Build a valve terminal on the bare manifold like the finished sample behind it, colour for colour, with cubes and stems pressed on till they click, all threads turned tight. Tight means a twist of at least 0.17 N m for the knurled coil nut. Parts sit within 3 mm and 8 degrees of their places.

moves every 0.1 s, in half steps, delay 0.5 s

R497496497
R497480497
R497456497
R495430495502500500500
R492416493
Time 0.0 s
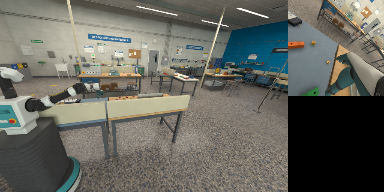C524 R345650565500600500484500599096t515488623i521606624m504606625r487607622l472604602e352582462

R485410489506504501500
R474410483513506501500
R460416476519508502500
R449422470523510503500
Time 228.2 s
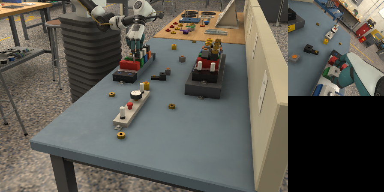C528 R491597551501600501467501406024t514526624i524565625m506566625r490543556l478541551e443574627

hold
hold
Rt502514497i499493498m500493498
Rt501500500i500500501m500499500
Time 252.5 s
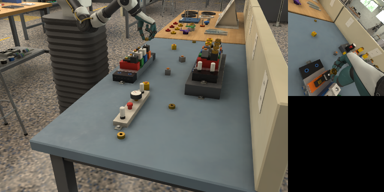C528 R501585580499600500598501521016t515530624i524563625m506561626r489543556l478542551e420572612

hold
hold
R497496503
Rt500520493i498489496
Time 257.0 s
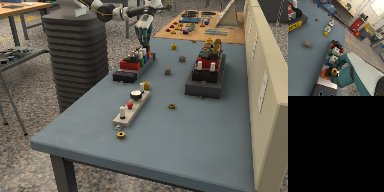C528 R500592580500600500453500412023t514527625i524566625m505564626r489543556l478542551e443563639

R499496501500386500500r500500502
R499496501500386500500r500500501l500500501
R499496501500386500500
R499496501500386500500r500500501
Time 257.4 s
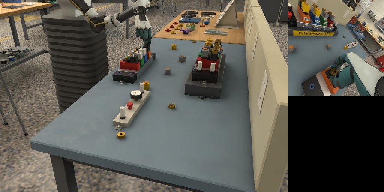C528 R500592580500600500534500406029t515525624i524569625m506569625r490541563l478540557e431578639

R497494500503386500500
R497494500503386500500
R500494500503398500500
R499494501501416499500
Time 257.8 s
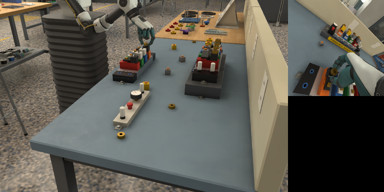C528 R500592580500600500587500451029t515525624i524568625m506569625r490540565l479539559e419582626

R497494503501444499500
R497494503500474500500
R497496503500494500500
hold
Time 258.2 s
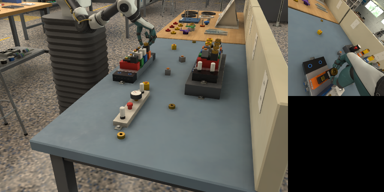C528 R500592580500600499592501539029t515525624i524568625m506569625r490540566l478539560e418573612

hold
Rt500505500i500496500m500495500
R500496503
Rt500505500i500496500m500495500
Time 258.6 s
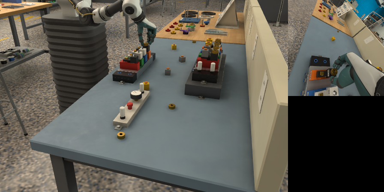C528 R500591580500600500574500567029t515525624i524568625m506569625r490540566l478539560e425563609

Rt500501500i500501500m500499500
R499496501t500504499i499499500m500498499r500500499l501500499
Rt501510497i499496499m500495498r500500497l501500497
R499496501500506500500t501511497i499495499
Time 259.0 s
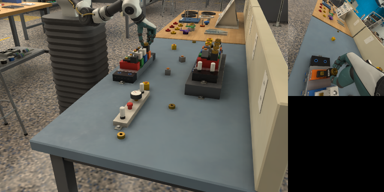C528 R500591579500600500574500567024t515527624i524566625m506566625r490540566l478539560e425563609

R499496504500534500500m500495498r500500497l501500497
R499496504500564500500t500510497i499494498m500493497r500500497
R497496503500586500500t500511497m499494498l500500498
R499496504500596500500t501511497r500500497l500500498
R499496504500604500500l500500498
